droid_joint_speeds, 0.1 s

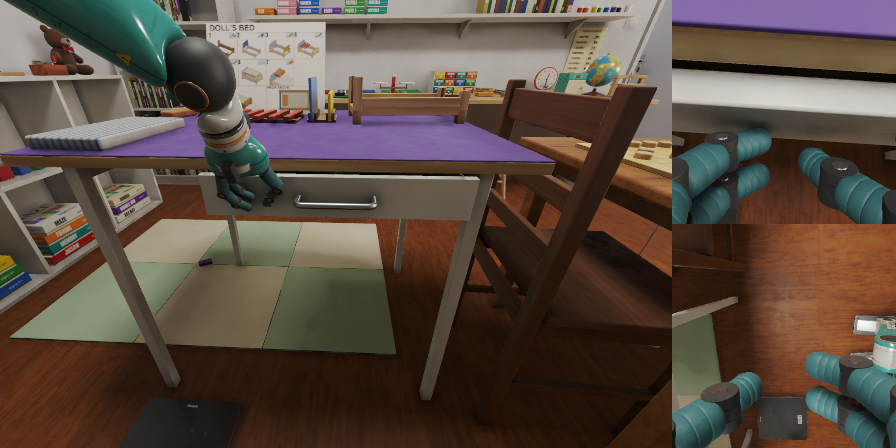R joints 135 104 -85 133 111 -91 -122, 375 -293 970, 9 0 -100, -100 0 -9, 25, tips 0 -22 145, 12 21 146, -12 21 147. L joints 115 55 -112 96 -127 47 1, 640 172 713, 53 2 -85, 2 -100 -1, 16, tips 0 17 145, 12 -16 147, -12 -16 147. Torso joints 368. Base. Head 3 29. Camera 184 5 917, 88 4 -48, 5 -100 0

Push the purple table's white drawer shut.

[0.00, 0.00, 0.00, 0.00, 0.00, 0.00, 0.00, 0.80, 0.000, 0.000, 0.000, 0.000, 0.000, 0.000, 0.000, 0.000, 0.000, 0.00, -0.02, 0.00, -0.05, 0.03, -0.02, -0.04, 0.87, 0.000, 0.000, 0.000, 0.000, 0.000, 0.000, 0.000, 0.000, 0.000, 0.000, 0.000, 0.000, 0.00, 0.00, 0.00]
